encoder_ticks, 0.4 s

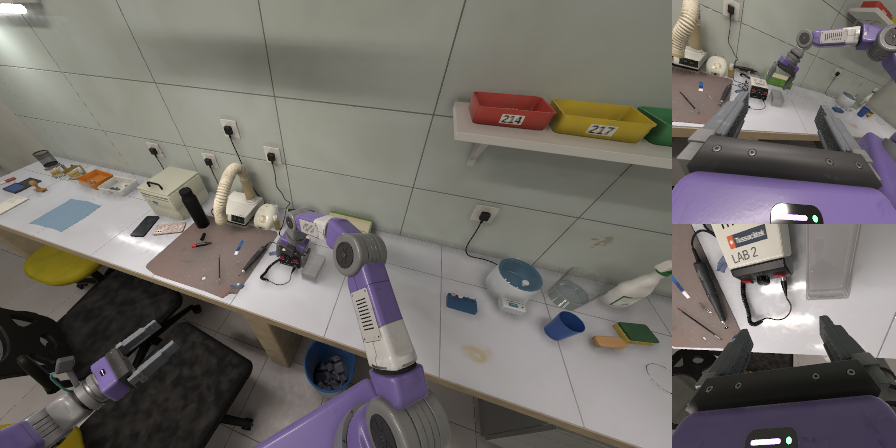R joints 4 57 8 63 -19 53 -127, 627 -136 154, 14 20 -97, -68 -69 -24, 94. L joints 36 27 -6 113 69 83 40, 430 247 297, 47 -88 -7, -86 -47 20, 94. Torso joints 224. Camera 43 -37 906, 63 -32 -71, -45 -89 0
2092,2699,2141,2763,1831,2655,605,94,2463,2357,1974,3336,2835,2992,2505,94,224

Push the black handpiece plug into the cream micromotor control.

done
